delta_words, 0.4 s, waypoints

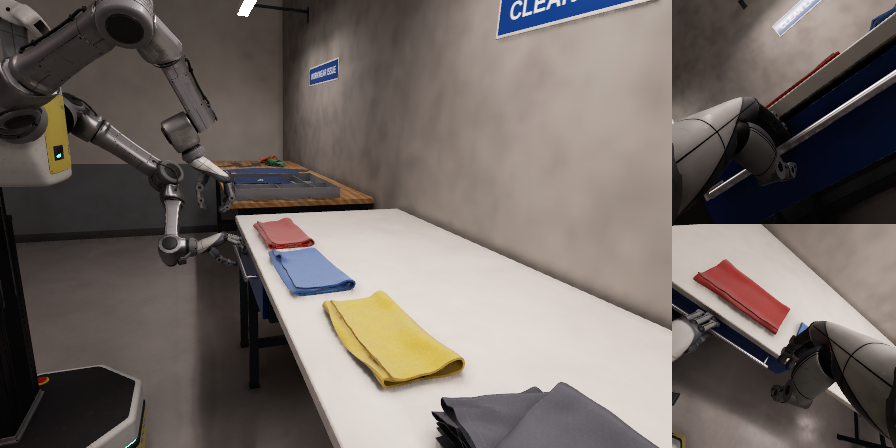R -354 254 1165, -13 99 -5, 93 14 33, 35, tips 14 26 134, 25 76 135, 6 77 135, -11 77 131. L -336 485 1391, 72 64 26, -60 77 -22, 36, tips 14 -24 134, 25 -77 136, 6 -74 135, -11 -78 132. Base. Camera 1227, 1 24 97, 100 -3 0

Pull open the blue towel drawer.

R right 0 tipaway 0 close 1t500500500r500500500 L right 2 away 1 tipaway 0 close 8t501496500i500506500m500503501r500506500 B500500500
